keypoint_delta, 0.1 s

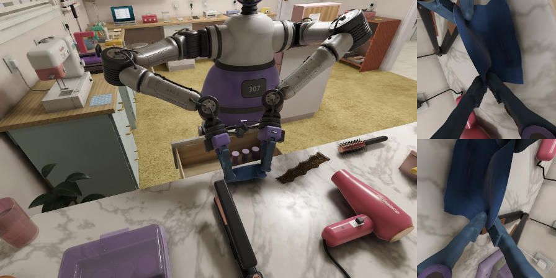R 47 468 426, 27 72 -64, 18 -69 -70, 2. L 160 467 455, -17 69 -70, -8 70 71, 1. Camera 694, -2 61 79, 100 3 0

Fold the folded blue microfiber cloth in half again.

R504510487501496495500502501 L505510487499502503500495497
